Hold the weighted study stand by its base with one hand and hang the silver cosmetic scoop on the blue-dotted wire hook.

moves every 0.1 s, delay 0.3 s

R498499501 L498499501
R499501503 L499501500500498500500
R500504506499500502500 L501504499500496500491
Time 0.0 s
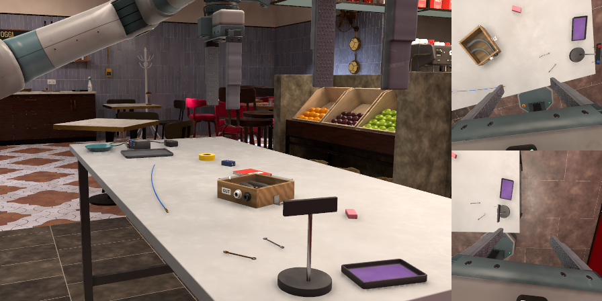C509 R534503379500600500530500405128e474452320 L498514483500600500530500405128e442461546

R502511513498501504500 L504509497500490500500
R504519522498502507495 L507516494500484500490
R506528532497503509500 L510524491500476500500
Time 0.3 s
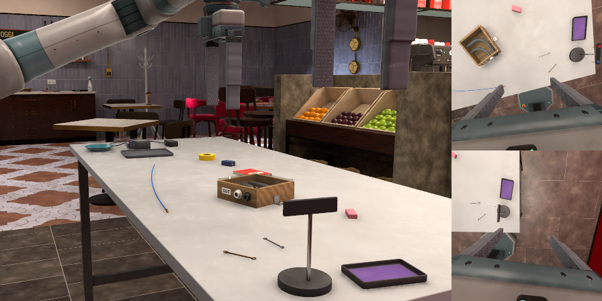C509 R534503379500600500530500405128e474452320 L498514483500600500530500405128e442461546

R509537541497503512497 L513532488500469499489
R510543548496504514500e539517563 L516537485500464499500
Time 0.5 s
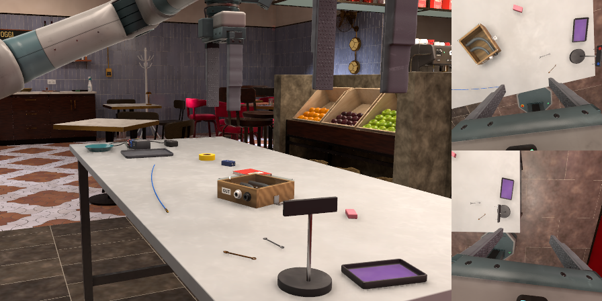C509 R535505381497600499529500404123e477452325 L498516482500600500536500407109e443462545

R511547552496504516500e540523572 L517540484500461499489
R511549554496504516500 L518541484499459499500
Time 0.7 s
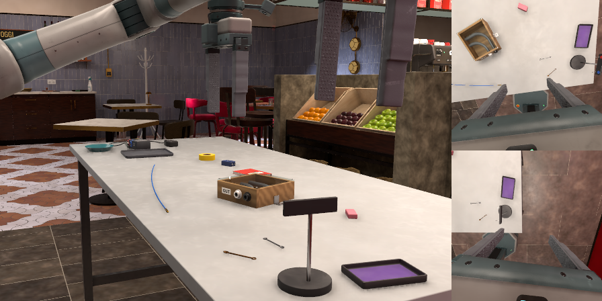C509 R536509384493600498528500404123e479453327 L500519481499600500545501411109e444463544

R510550553496504516494 L518541484499459499489e516514482
R507552548496504517500 L518541483499459499500
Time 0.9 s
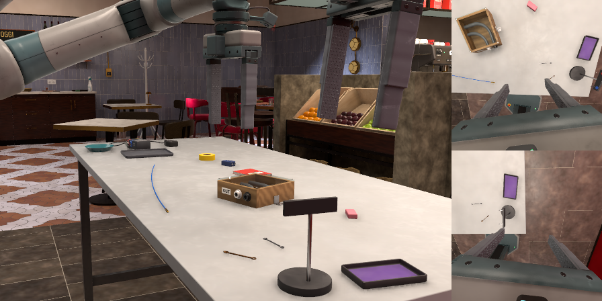C509 R538515392485599496526500403120e485455336 L502525478500600500561501421098e447465542

R502555541496505518497 L518541483500458500489
R496559532496505519500 L519542482500458500500
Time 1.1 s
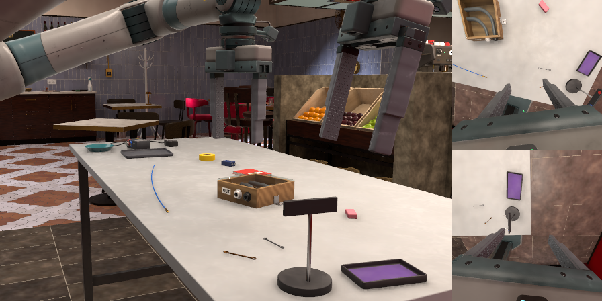C509 R540525402473596494523500403114e494462355 L507534475500600500581500442077e450468538

R490561522497505520497 L519542483500458499490
R487556513497505518500 L517538484500462499500
